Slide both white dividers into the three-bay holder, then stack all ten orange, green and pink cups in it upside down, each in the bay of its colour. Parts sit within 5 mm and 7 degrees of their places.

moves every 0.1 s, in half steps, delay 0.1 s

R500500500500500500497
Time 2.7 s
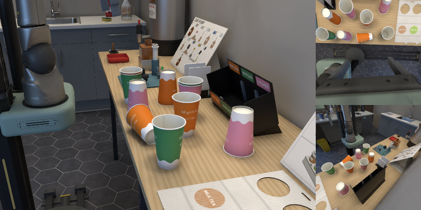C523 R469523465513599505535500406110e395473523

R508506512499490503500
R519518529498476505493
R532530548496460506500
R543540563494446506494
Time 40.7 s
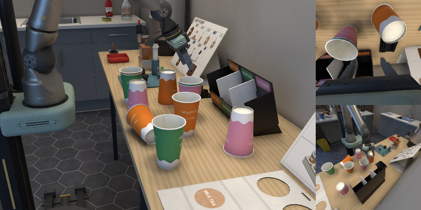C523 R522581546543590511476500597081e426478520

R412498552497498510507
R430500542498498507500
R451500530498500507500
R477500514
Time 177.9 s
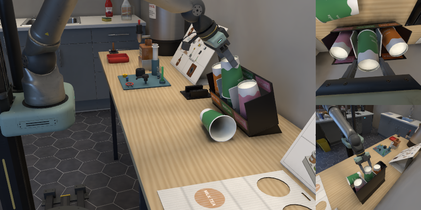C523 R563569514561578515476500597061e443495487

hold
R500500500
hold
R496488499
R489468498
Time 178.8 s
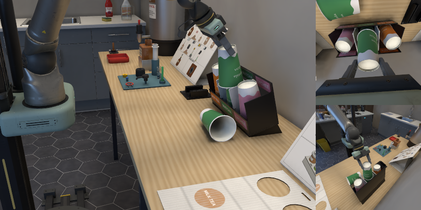C523 R558555513561578515476500597061e435490488

R476438511499500503500
R466446523498500505500e469478520
R454460533499502509500
R446480540498504511500
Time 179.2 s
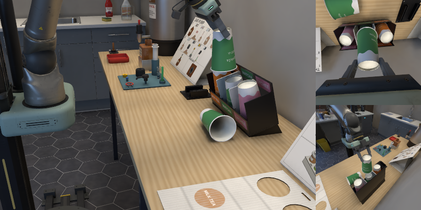C523 R550543517558580514477500597061e428485493

R443500543498504511500
R444518545497502510500
R449538537499502509500
R460552531499502509500
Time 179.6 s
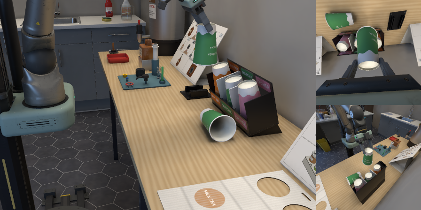C523 R539545526553584511479501598061e421480501

R467562526498502507500
R470566523499502504500
R471566521499502504500
R472568518500502506500e513502500
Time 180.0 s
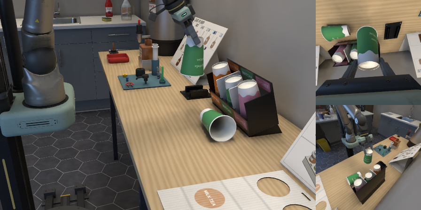C523 R531561532549587509482500598061e420479505

R473568520500500506500e515504499
R473568520499500504500e517504507
R474566522498502505500e519504510
R473566520498502505500
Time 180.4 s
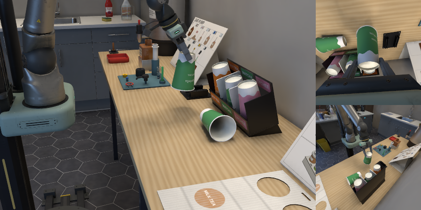C523 R526575536546589508482500598061e424480506

R475566519499502504500
R476564517499502504500
R483556512
R492544507501500502500
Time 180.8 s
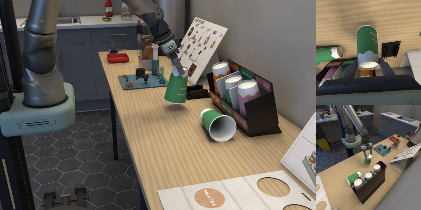C523 R521589540543590507484500599061e430481509

R496528501
R500514500
R500506500500500500517
hold
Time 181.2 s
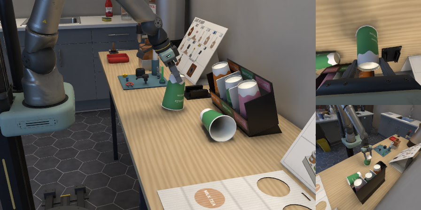C523 R520594540542590507483500599073e432482509

hold
hold
hold
hold
